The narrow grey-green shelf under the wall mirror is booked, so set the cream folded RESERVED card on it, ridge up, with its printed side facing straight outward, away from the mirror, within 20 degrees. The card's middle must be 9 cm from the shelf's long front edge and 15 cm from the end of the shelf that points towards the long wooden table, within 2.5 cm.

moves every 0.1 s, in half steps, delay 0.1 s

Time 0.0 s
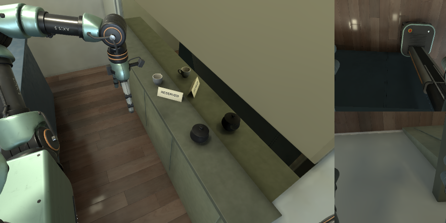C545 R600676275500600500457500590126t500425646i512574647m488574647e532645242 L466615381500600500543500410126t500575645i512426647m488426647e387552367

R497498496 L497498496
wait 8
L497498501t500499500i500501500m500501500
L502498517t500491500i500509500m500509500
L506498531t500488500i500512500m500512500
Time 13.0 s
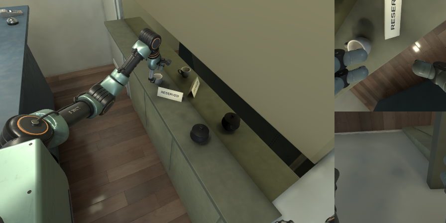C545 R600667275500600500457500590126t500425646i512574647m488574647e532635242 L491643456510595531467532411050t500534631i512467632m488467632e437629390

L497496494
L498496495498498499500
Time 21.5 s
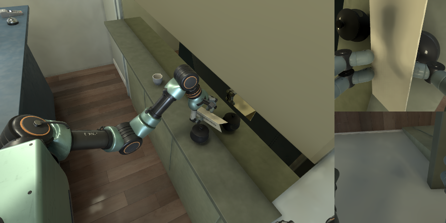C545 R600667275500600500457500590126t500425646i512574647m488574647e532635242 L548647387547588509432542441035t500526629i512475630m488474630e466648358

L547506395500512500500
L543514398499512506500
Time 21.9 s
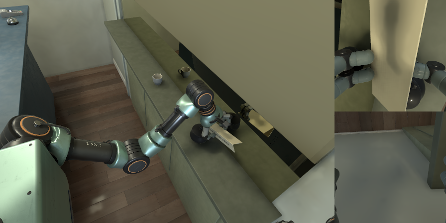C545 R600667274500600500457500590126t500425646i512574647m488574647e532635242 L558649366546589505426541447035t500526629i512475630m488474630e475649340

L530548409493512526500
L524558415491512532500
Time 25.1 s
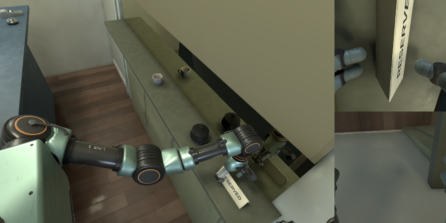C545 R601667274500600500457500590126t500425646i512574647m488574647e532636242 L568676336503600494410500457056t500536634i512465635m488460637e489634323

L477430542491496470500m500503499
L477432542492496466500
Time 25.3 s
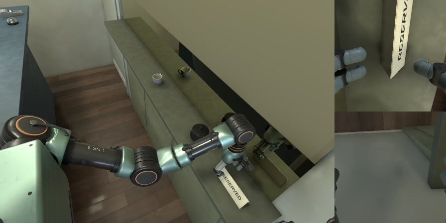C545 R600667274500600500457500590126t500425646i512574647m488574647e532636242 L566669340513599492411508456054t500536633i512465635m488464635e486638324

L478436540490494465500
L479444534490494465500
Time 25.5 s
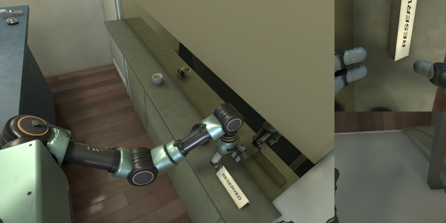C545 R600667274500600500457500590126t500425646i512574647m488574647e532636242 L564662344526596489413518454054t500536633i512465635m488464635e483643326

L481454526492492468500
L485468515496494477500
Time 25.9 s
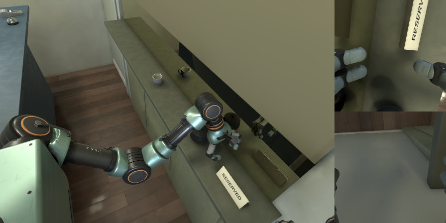C545 R600667275500600500457500590126t500425646i512574647m488574647e532635242 L561654349545588487421533449054t500536633i512465635m488465635e477650330

L498498499
hold
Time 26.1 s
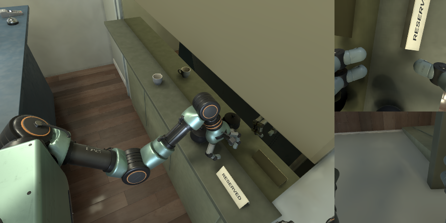C545 R600667274500600500457500590126t500425646i512574647m488574647e532635242 L561653349546588487421534448054t500536633i512465635m488465635e476651331

hold
hold
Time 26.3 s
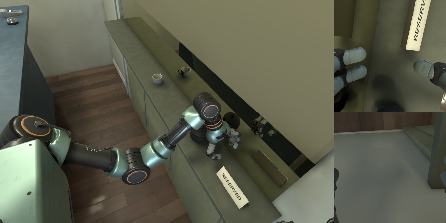C545 R600667274500600500457500590126t500425646i512574647m488574647e532635242 L561653349546588487421534448054t500536633i512465635m488465635e476651331

L496498500
L496500503
L496500503
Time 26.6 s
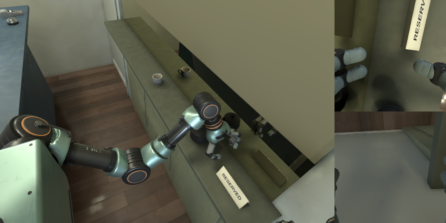C545 R600667275500600500457500590126t500425646i512574647m488574647e532635242 L561653349546588487421534448054t500536633i512465635m488465635e476651331

hold
hold
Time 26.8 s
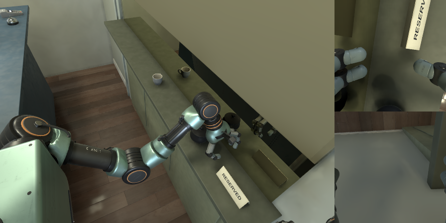C545 R600667274500600500457500590126t500425646i512574647m488574647e532635242 L561654350546588487421534448054t500536633i512465635m488465635e476651331

hold
hold
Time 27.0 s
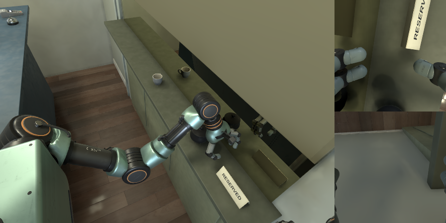C545 R600667274500600500457500590126t500425646i512574647m488574647e532635242 L561654350546588487421534448054t500536633i512465635m488465635e476651331

hold
hold
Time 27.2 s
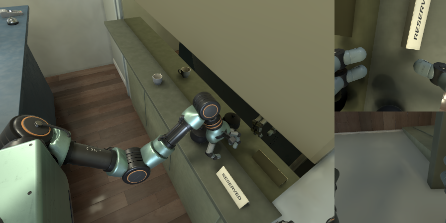C545 R600667274500600500457500590126t500425646i512574647m488574647e532635242 L561654350546588487421534448054t500536633i512465635m488465635e476651331

hold
hold
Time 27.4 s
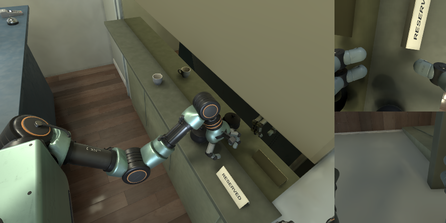C545 R600667274500600500457500590126t500425646i512574647m488574647e532635242 L561654350546588487421534448054t500536633i512465635m488465635e476651331

hold
hold
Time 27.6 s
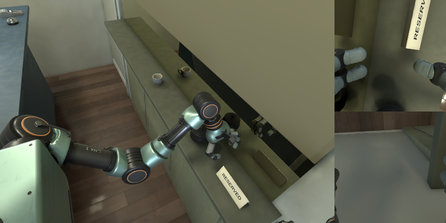C545 R600667274500600500457500590126t500425646i512574647m488574647e532635242 L561654350546588487421534448054t500536633i512465635m488465635e476651331

done
